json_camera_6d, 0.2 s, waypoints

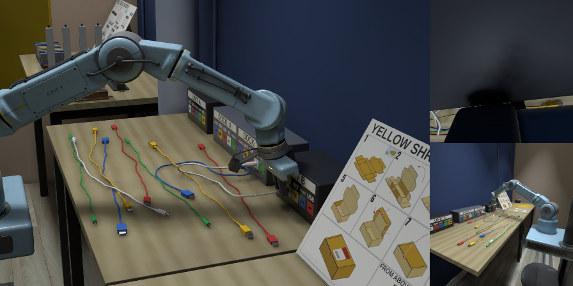R 150 104 1455, 20 90 38, 34 30 -89, 10. Base. Camera 608, 0 -95 -32
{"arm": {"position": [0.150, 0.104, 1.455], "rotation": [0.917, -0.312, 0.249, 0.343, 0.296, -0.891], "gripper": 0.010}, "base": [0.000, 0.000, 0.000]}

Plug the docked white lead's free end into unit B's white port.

{"arm": {"position": [0.148, 0.104, 1.455], "rotation": [0.917, -0.311, 0.250, 0.343, 0.297, -0.891], "gripper": 0.025}, "base": [0.000, 0.000, 0.000]}
